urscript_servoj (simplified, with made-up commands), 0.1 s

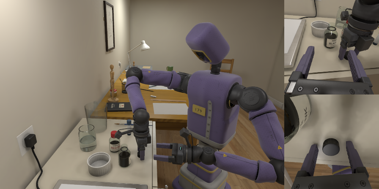R joints -67 141 46 112 91 -54 -82, 339 -142 816, -1 0 -100, -51 -86 0, 52. L joints 35 44 -68 123 -29 -16 -109, 347 -34 892, 58 -81 -8, -81 -58 -1, 63. Torso joints 304. Camera 770 337 1323, -63 -70 -34, -75 67 2
right: servoj([-1.1622, 2.4621, 0.7989, 1.9518, 1.5860, -0.9504, -1.4334])
right: rq_move(59)
left: servoj([0.6052, 0.7694, -1.1846, 2.1450, -0.5102, -0.2790, -1.9017])
left: rq_move(19)
set_torso([0.304])

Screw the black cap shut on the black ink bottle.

right: servoj([-1.1619, 2.4704, 0.7998, 1.9460, 1.5924, -0.9579, -1.4337])
right: rq_move(167)
